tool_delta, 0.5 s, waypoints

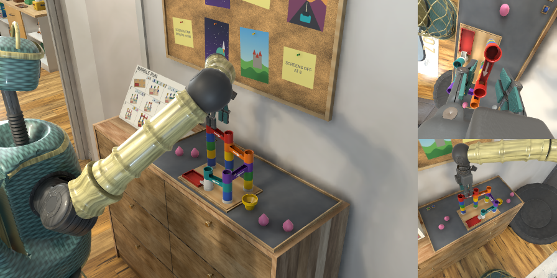R 14 768 1500, 0 100 0, 76 0 64, 52. Base. Camera 1026, -1 49 87, 100 3 0

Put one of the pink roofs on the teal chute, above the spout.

R600506510500500500503 B500500500
